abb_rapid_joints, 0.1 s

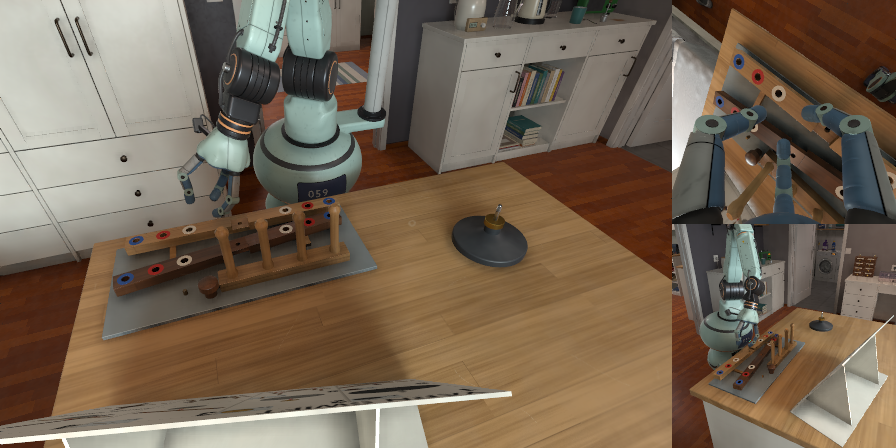R joints 34 4 134 -46 25 -84, 257 -296 100, 1 -47 -88, -2 88 -47, 47, tips 0 -31 147, 27 16 146, -27 15 147. Torso joints 235. Base. Camera 896 -249 515, -74 25 -63, 32 95 0
MoveAbsJ [33.6,3.8,133.9,-45.6,25.2,-83.7], vmax, fine, tool0;
g_MoveTo 46.8;
Set_thumb [0.0,-31.2,146.6];
Set_index [27.4,15.5,146.1];
Set_middle [-27.4,15.3,147.0];
Set_torso [235.3];
Set_base [0.0,0.0,0.0];

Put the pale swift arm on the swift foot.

MoveAbsJ [33.4,5.1,134.8,-49.0,24.1,-79.4], vmax, fine, tool0;
Set_index [27.9,16.0,146.0];
